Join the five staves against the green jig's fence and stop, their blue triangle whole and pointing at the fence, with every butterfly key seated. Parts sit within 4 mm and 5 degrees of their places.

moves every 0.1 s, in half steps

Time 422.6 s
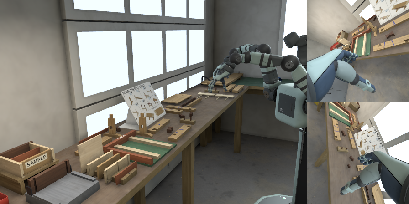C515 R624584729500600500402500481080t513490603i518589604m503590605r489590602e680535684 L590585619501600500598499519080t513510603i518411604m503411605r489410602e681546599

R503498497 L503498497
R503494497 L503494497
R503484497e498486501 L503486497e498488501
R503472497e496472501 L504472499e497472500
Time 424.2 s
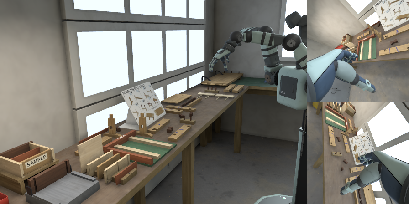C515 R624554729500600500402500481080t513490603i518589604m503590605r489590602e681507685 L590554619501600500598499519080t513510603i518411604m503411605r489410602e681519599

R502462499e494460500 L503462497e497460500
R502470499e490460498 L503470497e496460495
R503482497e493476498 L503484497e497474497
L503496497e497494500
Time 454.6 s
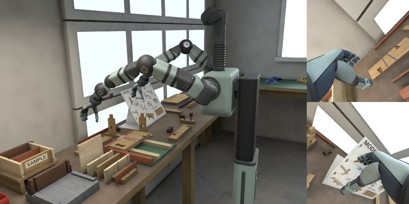C515 R470603677500600500428500570080t512490603i518588605m503588606r489589602e551522662 L410613592500600499588500453063t513499604i518423605m503423605r489422602e491535549

B518478481
B509489490
hold
hold
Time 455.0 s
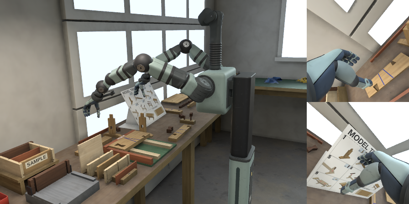C515 R472603690500600500431500573080t512490603i518588605m503588606r489589602e552522672 L409613608500600499586500450063t513499604i518423605m503423605r489422602e488535560

hold
hold
hold
hold
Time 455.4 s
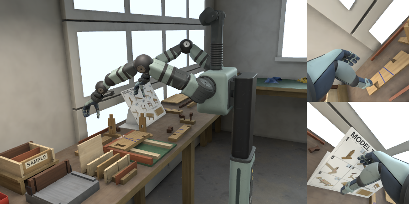C515 R472602688500600500431500572080t512490603i518588605m503588606r489589602e551523671 L409613606500600500586500450063t513499604i518423605m503423605r489422602e488536560

hold
hold
hold
R506498500500498500500 L504502499
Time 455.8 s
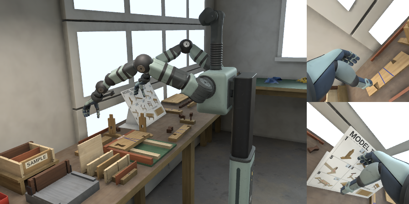C515 R472602689500600500431500572080t512490603i518588605m503588606r489589602e552522671 L409613606500600500586500450063t513499604i518423605m503423605r489422602e488535560

R518504518500490500500 L503518503
R535510538500480500500 L502540506
R554516557500468500500 L502562506
R567518566500458500500 L502578506500502500500
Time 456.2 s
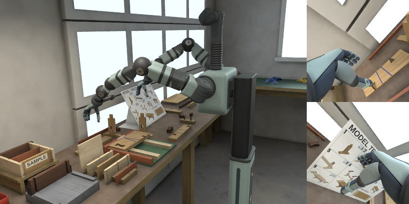C515 R478604696500600500421500562080t512490603i518588605m503588606r489589602e558520680 L409621606500600500586500450063t513499604i518423605m503423605r489422602e486540562

R575520572500454500500 L503586503
R577520574500452500500 L503584503
R577522574500452500500 L501570502501500502500
R577522574500452500500 L501552502
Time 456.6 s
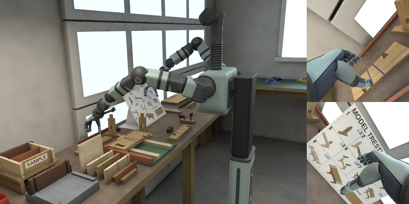C515 R493609712500600500405500531080t512490603i518588605m503588606r489589602e576521698 L409639607500600500586500449063t513499604i518423605m503423605r489422602e482551564

R577522574499452498500 L503526500
R577520574500452500500
R577522574500452500500
R577522574500450500500 L502498499
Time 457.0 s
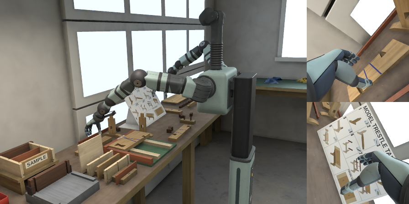C515 R509614728499600500400499496080t512490603i518588605m503588606r489589602e591528710 L409643607500600500586500449063t513499604i518423605m503423605r489422602e481554565

R574522574500452500500
R573522572502452499500
R573520569502454499500
R570520566500456500500
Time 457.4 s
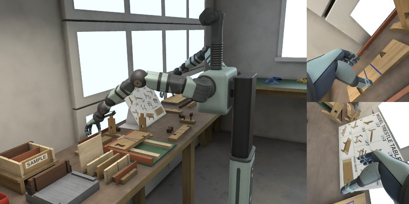C515 R525619744500600500408500461080t512490603i518588605m503588606r489589602e595536716 L409643608500600500586500449063t513499604i518423605m503423605r489422602e481554565

R558516555500462500500
R544512539500472500500
R523504517500486500500
R508500503
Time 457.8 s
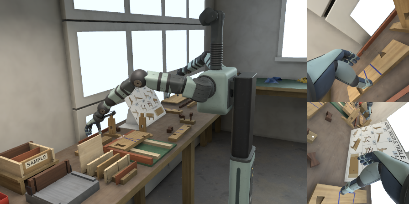C515 R534622754499600500418499442080t512490603i518588605m503588606r489589602e595545720 L409643608500600500586500449063t513499604i518423605m503423605r489422602e481554565

hold
L502498496
hold
hold
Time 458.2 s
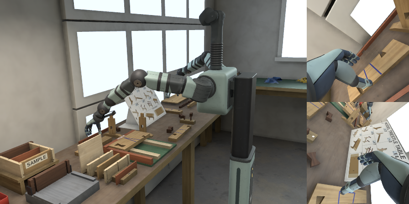C515 R534622754500600500418499442080t512490603i518588605m503588606r489589602e595545720 L409643608500600500586500449063t513499604i518423605m503423605r489422602e481554565

R500496494
R499496493 L500498497
hold
L500500497
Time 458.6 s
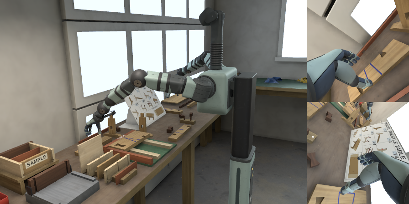C515 R534622753500600500418499442080t512490603i518588605m503588606r489589602e595544719 L408643608500600500586500449063t513499604i518423605m503423605r489422602e481554565

hold
hold
L502520499
L500544497
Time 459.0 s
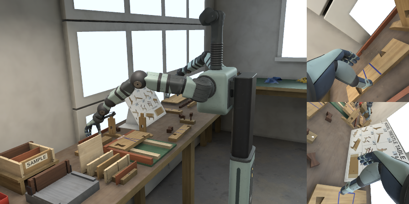C515 R534622753499600500418499442080t512490603i518588605m503588606r489589602e595544719 L408646608500600500586500449063t513499604i518423605m503423605r489422602e481555565

L497560497
L497560497t500498500i500502500m500502500r500502500
L500552497t500494500i500505500m500505500r500505500
L502538499r500505500
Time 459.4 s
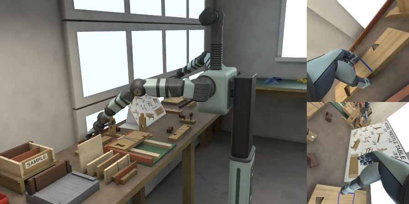C515 R534622753500600500418499442080t512490603i518588605m503588606r489589602e595544719 L408658608500600500586500449057t513496604i518426605m503426605r489425602e480566567

L503520497t500495500i500505500m500505500r500505500
Lt500495500i500505500m500505500r500505500
Lt500499500i501500500m499500500r500505500
Lt500488500i500505500m500502500r500501500
Lt501475497i500512499m500505499r500502500
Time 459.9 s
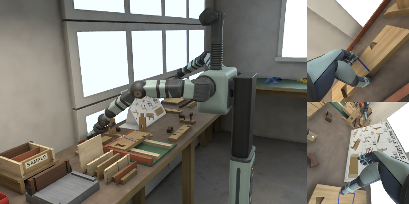C515 R534622753500600500418499442080t512490603i518588605m503588606r489589602e595544719 L408660608500600500586500449052t513493605i518429605m503428605r489429602e480568568

Lt502466493i499518498m501509498r500504500
Lt502469493
Lt502468492i499519497m500511498
L502496499
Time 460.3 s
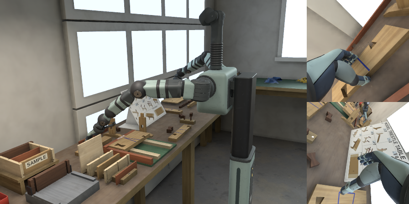C515 R534622753500600500418499442080t512490603i518588605m503588606r489589602e595544719 L408660607500600500586500449049t513491605i517429605m503429605r489429602e480568568

L502476499r501505500
L503452497
L508428491501504502500
L518416482500510500500
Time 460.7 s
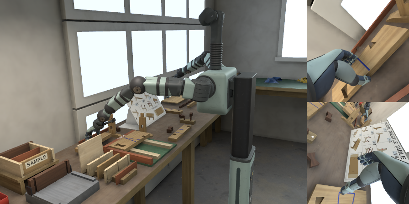C515 R534622753500600500418499442080t512490603i518588605m503588606r489589602e595544719 L408651607500600500585500448049t514491605i517429605m503429605r490429602e480560566

L531408471500520500500
L541410462500526500500e516424442
L547412457500528500500e523428435
L547414457500530500500
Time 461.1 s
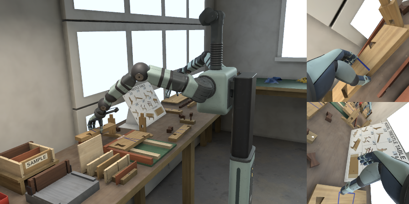C515 R534622753500600500418499442080t512490603i518588605m503588606r489589602e595544719 L416633600500600500575501434049t514491605i517429605m503429605r490429602e484543553

L546414458500530500500t500468492
L543418461499528498500
L537432466499522498500
L528450474500516500500
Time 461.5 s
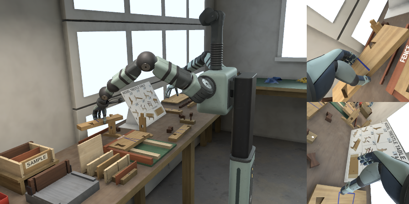C515 R534622753500600500418499442080t512490603i518588605m503588606r489589602e595545719 L425616592500600500561500421049t514491605i517429605m503429605r490429602e492530542

L514472485500508500500
hold
L502498499
hold
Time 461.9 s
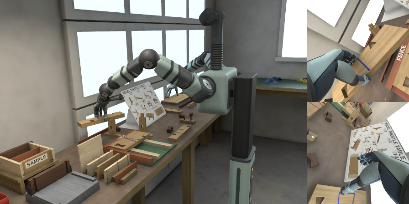C515 R534622753500600500418499442080t512490603i518588605m503588606r489589602e595545719 L426613591500600500558500419049t514491605i517429605m503429605r490429602e494528540

hold
Lt499468492 B498495504
B495486510
B491475518
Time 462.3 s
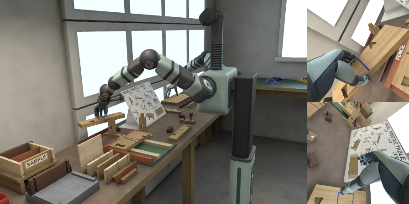C515 R533621753500600500419500441080t512490603i518588605m503588606r489589602e596544721 L427613589500600500559500419049t513491605i517429605m503429605r490429602e497528541

B487466525
B484457531
B482450536
B480445541
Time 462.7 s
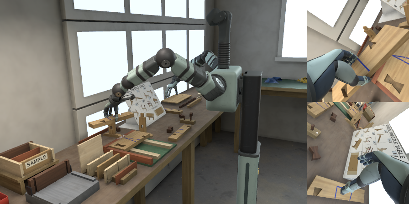C515 R534622760500600500425499434080t512490603i518588605m503588606r489589602e598545733 L443613588500600500566500425049t512491605i517429605m503429605r490429602e516528545

B479441545
B479438546
B479437546
L503496503 B478438545
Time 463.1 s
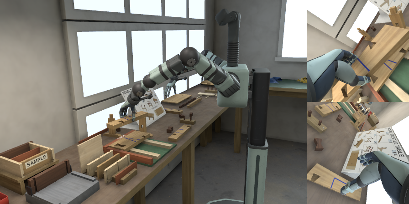C515 R532622769500600500434500425080t512490603i518588605m503588606r489589602e599545752 L466613586500600500576500435049t512491605i517429605m503429605r490429602e544529554

B479440544
B481445541
B483451536
B485459531
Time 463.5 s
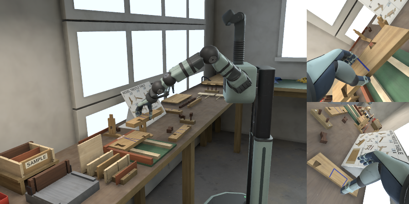C515 R530622779500600499444499417080t512490603i518588605m503588606r489589602e599545768 L487612589500600500583500444049t512491605i517429605m503429605r490429602e568529565

B488467525
B491477518
B495487510
hold
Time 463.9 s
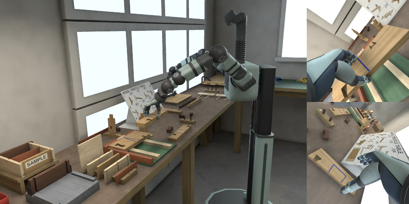C515 R528622782500600499449499414080t512490603i518588605m503588606r489589602e598544776 L496613590500600500586500449049t512491605i517429605m503429605r490429602e578529571

hold
hold
hold
hold
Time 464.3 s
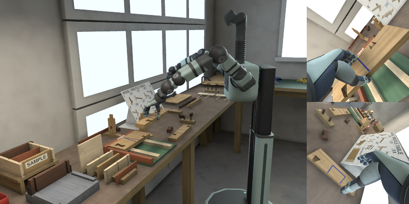C515 R528622781500600500449500414080t512490603i518588605m503588606r489589602e598545776 L495613589500600500586500449049t512491605i517429605m503429605r490429602e579528571

hold
hold
hold
hold
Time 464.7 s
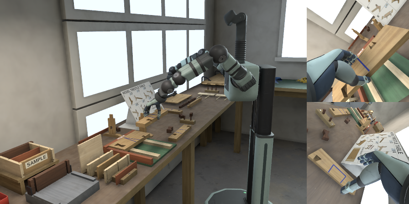C515 R528622782500600499449499414080t512490603i518588605m503588606r489589602e598545776 L496613590500600500586500449049t512491605i517429605m503429605r490429602e579528571

R500520494 L502522496
R501544492 L499548493
R499568490 L497576490
R498578489 L495590488
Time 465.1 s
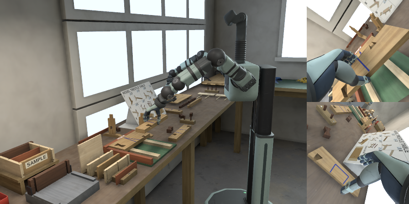C515 R528630780500600500449500414080t512490603i518588605m503588606r489589602e595549776 L495622589500600500586500449049t512491605i517429605m503429605r490429602e575534571

R498572489 L498584489500500500500
R499554490 L499562490
R503528495 L503530495t502468492i500519498m501510499r500505499
L504508499
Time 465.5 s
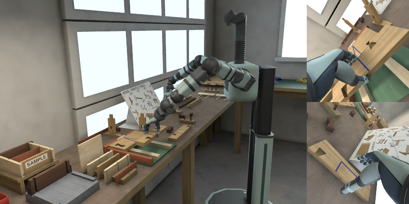C515 R527643779500600500449500414080t512490603i518588605m503588606r489589602e592557776 L494637587500600500586500449049t512491605i517429605m503429605r490429602e570543570

hold
R503498500502500499500
R502498499
L502498499
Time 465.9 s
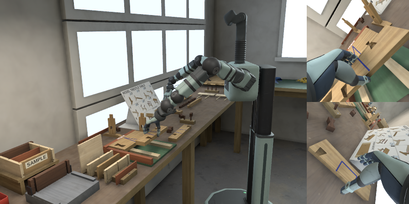C515 R527643779500600500449500414080t512490603i518588605m503588606r489589602e592557776 L495637587500600500586500449049t513491605i518429606m503429606r489429602e570543570

L500500500
L490510506500502500500
L476524515
L463538524500502500500
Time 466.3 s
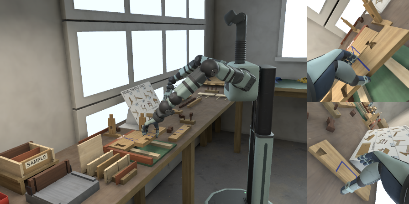C515 R527643779500600500449500414080t512490603i518588605m503588606r489589602e592557776 L492640588500600500586500448049t513491605i518429606m503429606r489429602e567546572

L460546527
L470548518
L485544505
L495528494
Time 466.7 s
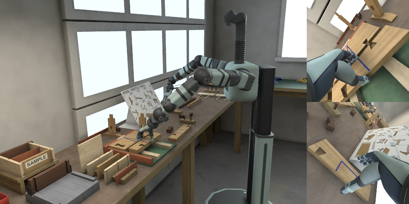C515 R527643779500600500449500414080t512490603i518588605m503588606r489589602e592557776 L485650592501600500585499448049t513491605i518429606m503429606r489429602e561557577

L497514487t501476495i500514498m500508499r500504500
Lt500492500i500505500m500503500r500501500
L502502493t499500500i500499500m500499500r500499500
Lt499500500
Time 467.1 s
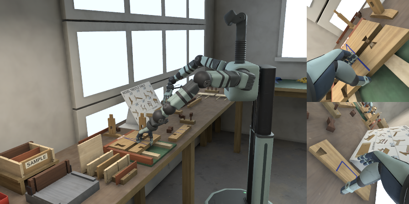C515 R527643779500600500449500414080t512490603i518588605m503588606r489589602e592557776 L484652591500600500585500448051t513493605i518429606m503428606r489428602e560560577

Lt499500500i500499500m500499500r500499500
Li500499500m500499500r500499500
Lt500502500i500497500m500496500r500497500
Lt500503500i499496500m500496500r500496500
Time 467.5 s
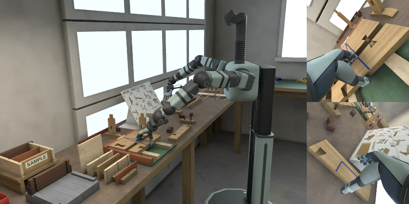C515 R527643779500600500449500414080t512490603i518588605m503588606r489589602e592557776 L484652590500600500585500448055t513494605i518426606m504427606r489427602e560560577

L504498499501502502500i500498500m500496500r500497500
L507492499509502513500m500496500r500499500
L510488499516500528500i500502500r500502500
L511484498522500534500i500502500m500499500
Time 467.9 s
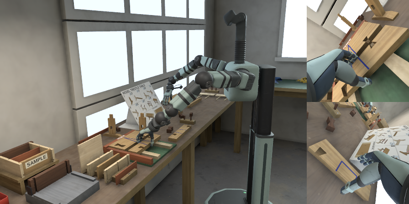C515 R527643779500600500449500414080t512490603i518588605m503588606r489589602e592557776 L485651591490599506585511448060t513496605i518424606m504422606r489424602e563560572

L507486499520500533500i500503500m500502500r500502500
L494492502511500519500m500504500
L481496508m500504500
L475498511t500499500
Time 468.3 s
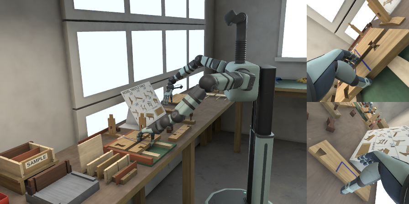C515 R527642778500600500449500414080t512490603i518588605m503588606r489589602e592557776 L483649591475596515582529450059t513498605i518427606m504425606r489426602e565564568

L474498509
L481500506t499497500
L485498505501500502500t499496500
hold
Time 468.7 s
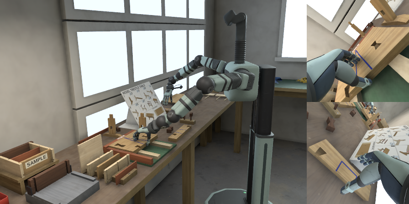C515 R527643779500600500449500414080t512490603i518588605m503588606r489589602e592557776 L478650593476596515581529450058t513498604i518427606m504426606r489426602e563567571

Lt500495500
hold
Lt500494500
L503496500500500500500
L516490497499500498500t500493500
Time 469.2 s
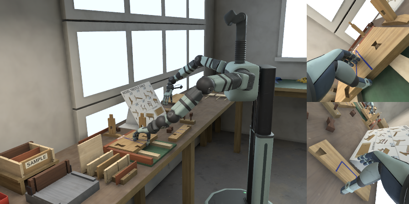C515 R527643779500600500449500414080t512490603i518588605m503588606r489589602e592557776 L478650593476596515581529450058t513498604i518427606m504426606r489426602e563567571

L528480492496500495500
L523464490491500487500t500495500
L516452497487500479500t500502500i500499500m500499500r500499500
L527452519486500478500t500507500i500495499m500496499r500496500e504434517
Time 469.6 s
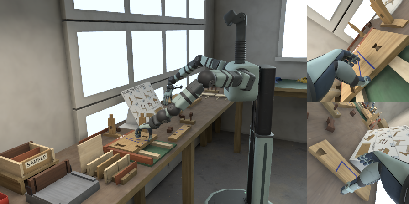C515 R527643779500600500449500414080t512490603i518588605m503588606r489589602e592557776 L482643592484598510584519448052t513492604i518427606m504426606r489426602e564556571

L548464540489498481500i500495500e512430516
L566480559492498488500t500505500m500497500
L574492568496498493500
L578498573498498494500
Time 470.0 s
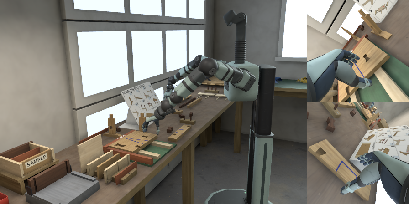C515 R527643779500600500449500414080t512490603i518588605m503588606r489589602e592557776 L495638603494600504586507449064t513499604i518422605m504422605r489422602e567543574

L577500574497498497500
L577500574497498497500
L577500574499498496500
L577500574499498496500
